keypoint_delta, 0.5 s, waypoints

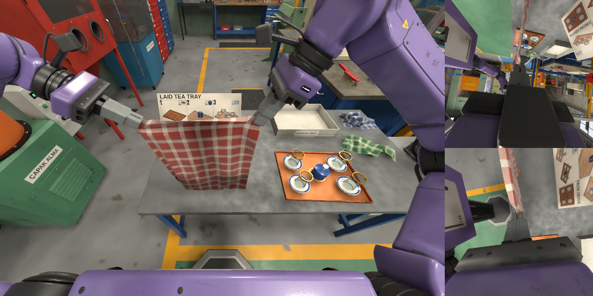R 87 218 272, -42 91 0, -1 0 100, 2. L -202 223 269, 77 63 1, -1 0 100, 2. Base. Head 0 50. Camera 1452, 0 77 64, 100 0 0

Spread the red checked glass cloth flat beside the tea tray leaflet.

R501502495501499498501500489 L499502496501501489501500498 B500500500
